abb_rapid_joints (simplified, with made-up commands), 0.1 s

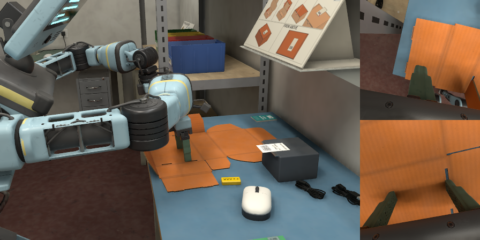R joints 127 9 -90 78 -94 89 -109, 580 -1 16, 11 0 -99, -5 -100 0, 89. L joints 139 53 -98 101 -87 89 -136, 551 298 58, 9 3 -100, -6 -100 -4, 0. Torso joints 271. Base. Camera 291 -1000 474, 26 91 -32, 96 -28 -3
T_ROB_R: MoveAbsJ [127.0,9.3,-89.6,77.9,-94.2,89.0,-108.7], v10, fine, tool0;
T_ROB_R: g_MoveTo 88.8;
T_ROB_L: MoveAbsJ [138.5,52.9,-97.7,101.3,-86.7,89.2,-135.6], v10, fine, tool0;
T_ROB_L: g_MoveTo 0.0;
Set_torso [270.8];
Set_base [0.0,0.0,0.0];

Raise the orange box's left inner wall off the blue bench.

T_ROB_R: MoveAbsJ [126.4,9.6,-89.8,78.0,-94.4,88.1,-108.7], v50, fine, tool0;
T_ROB_R: g_MoveTo 89.0;
T_ROB_L: MoveAbsJ [138.0,58.4,-99.7,102.4,-87.9,87.5,-139.9], v300, fine, tool0;
Set_base [0.0,0.1,0.0];
